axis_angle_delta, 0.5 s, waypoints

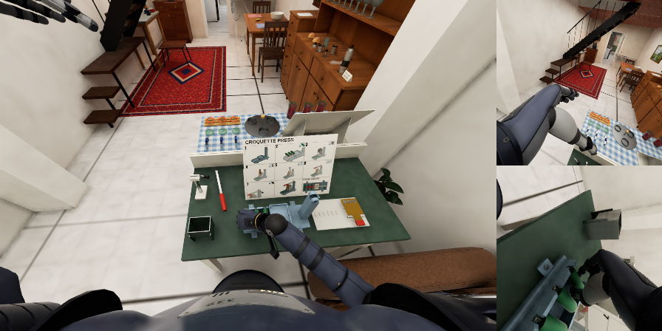R 396 -4 815, 59 -6 -81, -8 99 -14, 10, tips 16 29 124, 16 63 126, 6 45 62, -10 43 56, -22 42 50. L 496 278 1471, 60 -47 -65, -70 -70 -13, 96, tips 15 12 123, 21 -106 124, 4 -106 125, -13 -107 122, -28 -104 102. Base. Head -1 52. Camera 126 -1 1526, 62 -1 -78, -2 -100 0

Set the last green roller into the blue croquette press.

right position: 0.0 0.0 0.0; gripper: 1.4; thumb: 0.0 -0.2 0.0; index: 0.0 0.4 0.0; middle: 0.0 -0.1 0.6; ring: 0.0 -0.3 0.3; little: 0.0 -0.1 0.3
left position: 0.0 0.0 0.0
base: 0.0 0.0 0.0
